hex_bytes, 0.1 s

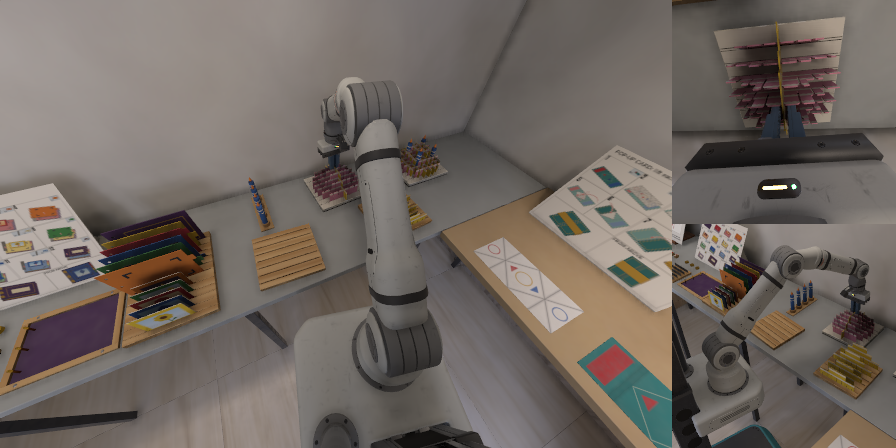R -8 572 725, 0 100 1, -89 0 -46, 10. Camera 1482, 0 79 61, 100 0 0

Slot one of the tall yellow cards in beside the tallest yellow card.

7FF8007D1800800800E8B
